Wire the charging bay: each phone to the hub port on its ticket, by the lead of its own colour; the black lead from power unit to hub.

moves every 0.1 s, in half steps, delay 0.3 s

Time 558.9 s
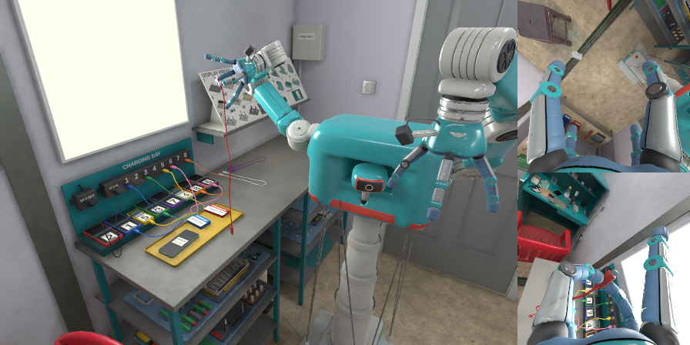C525 R468543495418533454451500587007t500490610i583500619m500510610r422500621e495554584 L574567363500600500416500555126t500573623i573500623m500427623r427500623e624545405

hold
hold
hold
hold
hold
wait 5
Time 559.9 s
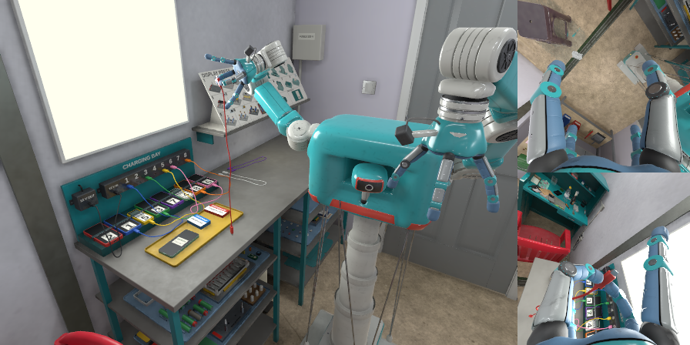C525 R468543495418533454451500587007t500490610i583500619m500510610r422500621e495554584 L574567363500600500416500555126t500573623i573500623m500427623r427500623e624545405

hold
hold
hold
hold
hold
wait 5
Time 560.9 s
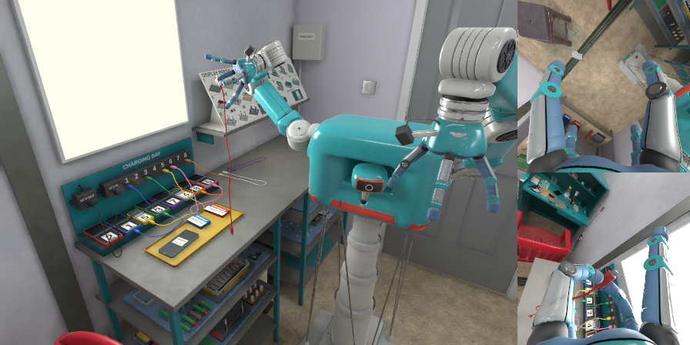C525 R468543495418533454451500587007t500490610i583500619m500510610r422500621e495554584 L574567363500600500416500555126t500573623i573500623m500427623r427500623e624545405

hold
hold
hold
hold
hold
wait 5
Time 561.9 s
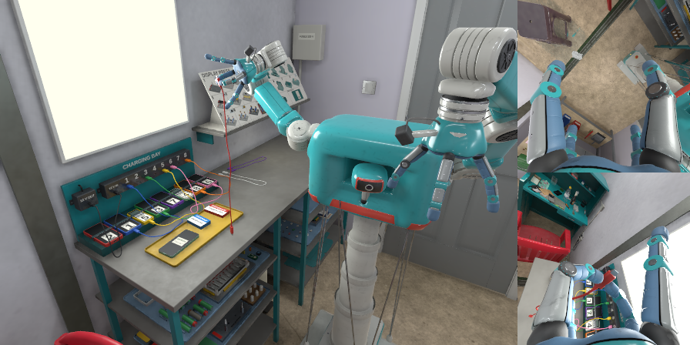C525 R468543495418533454451500587007t500490610i583500619m500510610r422500621e495554584 L574567363500600500416500555126t500573623i573500623m500427623r427500623e624545405

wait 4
R500504500500500497500
R499514496502498496500
R496522493503498492500
R494528490504498489500
R492538488505498488500
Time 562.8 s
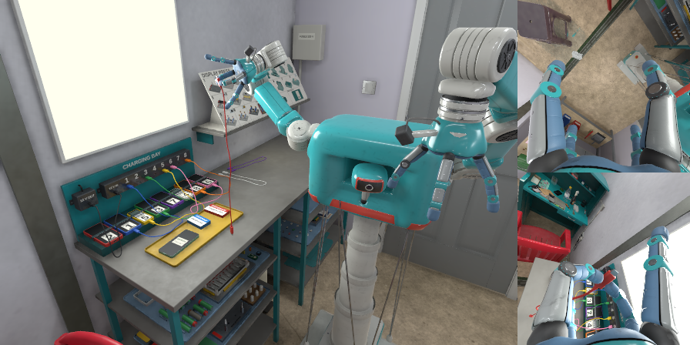C525 R468544495418534454451501587007t500490610i583500619m500510610r422500621e494554584 L574567363500600500416500555126t500573623i573500623m500427623r427500623e624545405

R491548487507496486500
R488554484507496484500
R487558482508496482500
R489562481511496482500
R487564482511496482500
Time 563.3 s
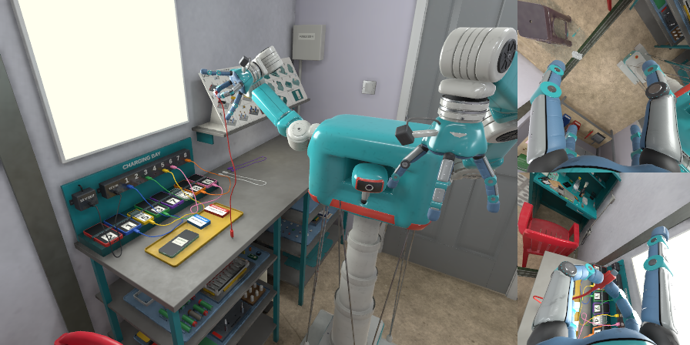C525 R467554492423544454449502586007t500490610i583500619m500510610r422500621e490556582 L574567363500600500416500555126t500573623i573500623m500427623r427500623e624545405

R487562482510496484500
R488558484510496484500
R490550488510498487500
R491540489508498491500
R493530492506498492500
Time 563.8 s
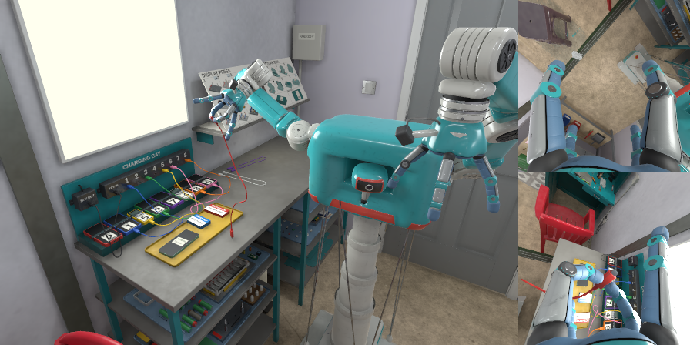C525 R463572487433560456446502584007t500490610i583500619m500510610r422500621e484560578 L574567363500600500416500555126t500573623i573500623m500427623r427500623e624545405

R496520495503498495500
R499510498
R502502499502500499500
hold
hold
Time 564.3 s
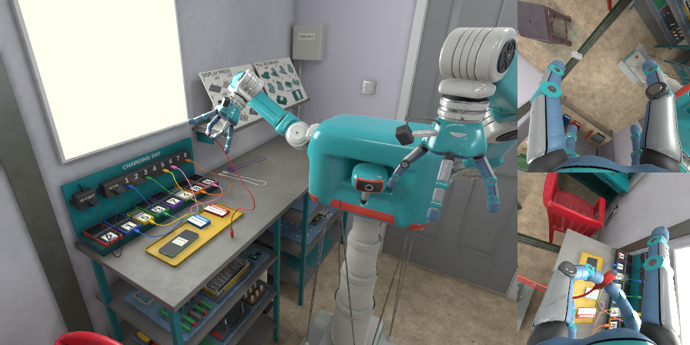C525 R461583484440569460445501584007t500490610i583500619m500510610r422500621e482560576 L574567363500600500416500555126t500573623i573500623m500427623r427500623e624545405

hold
hold
hold
hold
hold
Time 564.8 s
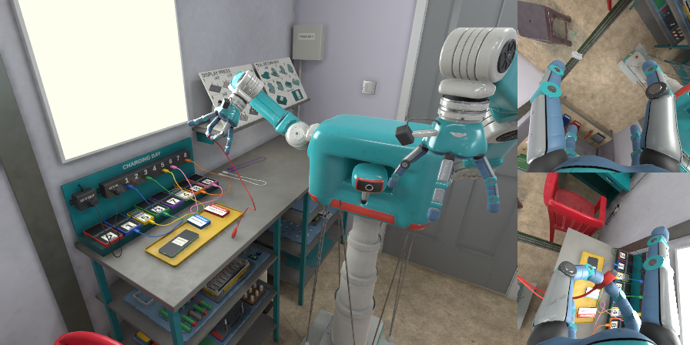C525 R461584484441570460445501584007t500490610i583500619m500510610r422500621e483559576 L574567363500600500416500555126t500573623i573500623m500427623r427500623e624545405

hold
hold
hold
hold
hold
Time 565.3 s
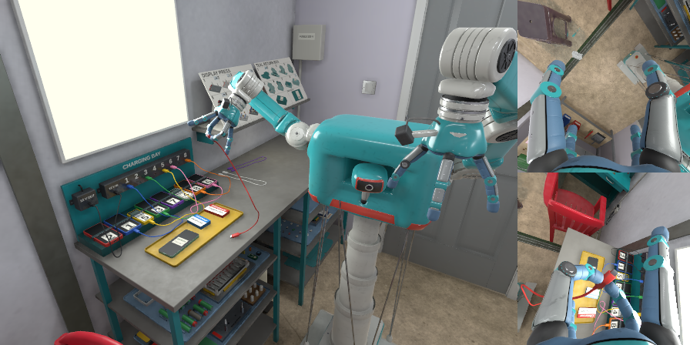C525 R461584484441570460445501584007t500490610i583500619m500510610r422500621e483559576 L574567363500600500416500555126t500573623i573500623m500427623r427500623e624545405

B501500500
B508500500
B520500500
B532500500
B543500500
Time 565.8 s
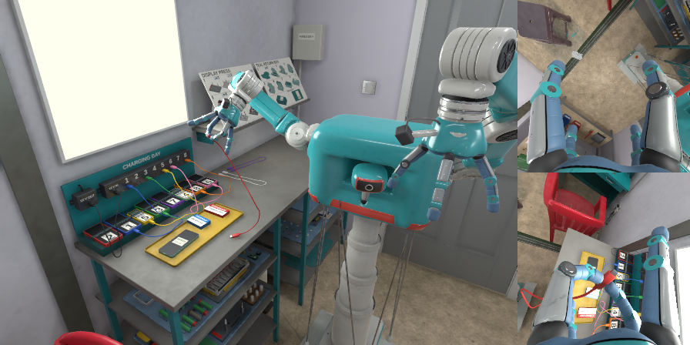C525 R461584484441570460445501584007t500490610i583500619m500510610r422500621e483559575 L574567363500600500416500555126t500573623i573500623m500427623r427500623e624545405

B553500500
B558500500
B560500501
B559500501
B552500501
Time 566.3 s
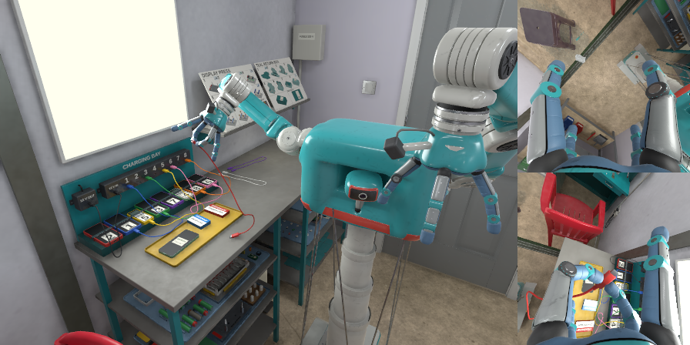C525 R450584467441570460445501584007t500490610i583500619m500510610r422500621e472559559 L563567347500600500416500555126t500573623i573500623m500427623r427500623e613545389

B544500501
B532500501
B519500501
hold
hold
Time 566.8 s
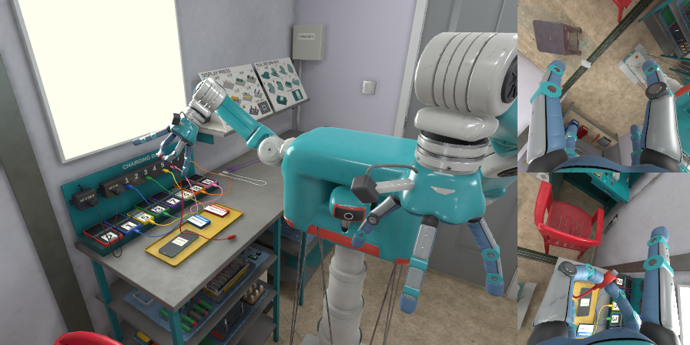C525 R434584442441570460445501584007t500490610i583500619m500510610r422500621e456559535 L547568321500600501416500555126t500573623i573500623m500427623r427500623e597545364

hold
hold
hold
hold
hold
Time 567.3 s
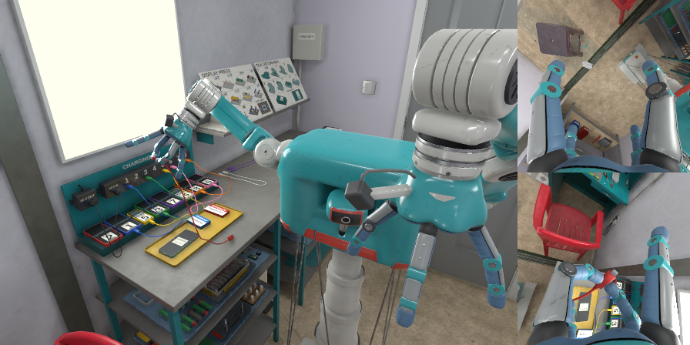C525 R432583439441570460445501583007t500490610i583500619m500510610r422500621e454559530 L545567318500600500416500554126t500573623i573500623m500427623r427500623e595545360

hold
hold
hold
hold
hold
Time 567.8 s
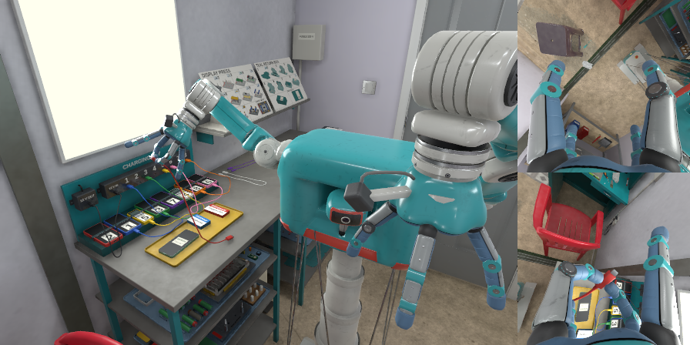C525 R432584438441570460445501584007t500490610i583500619m500510610r422500621e454559530 L545567318500600500416500554126t500573623i573500623m500427623r427500623e595545360

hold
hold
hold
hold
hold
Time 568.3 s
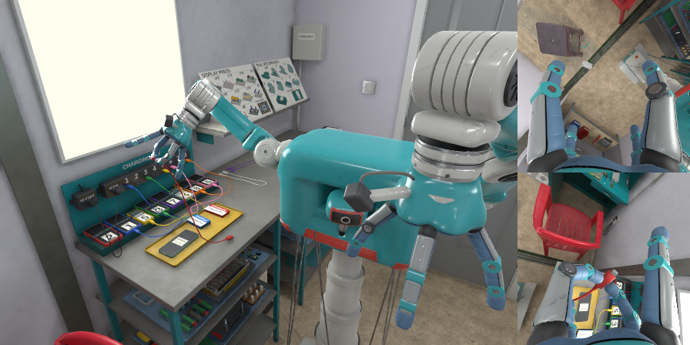C525 R431584438441570460445501584007t500490610i583500619m500510610r422500621e454559530 L545567318500600500416500554126t500573623i573500623m500427623r427500623e595545360

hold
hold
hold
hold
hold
